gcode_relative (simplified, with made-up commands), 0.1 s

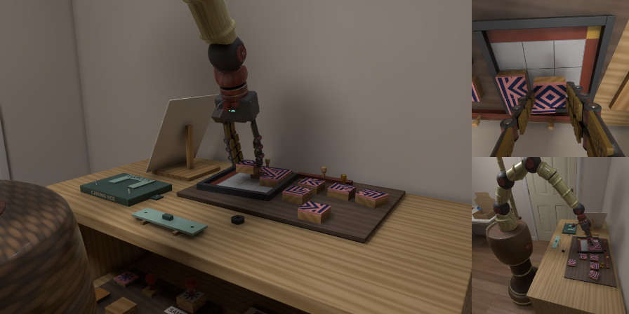R 722 165 79, 35 10 -93, -28 96 0, 49. Base. Camera 14 -480 319, 70 68 -24, 69 -72 -1

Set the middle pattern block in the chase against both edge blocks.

G91 G1 X-0.6 Y0.5 Z-1.5 A0.0 B0.0 C-0.3 S43.3
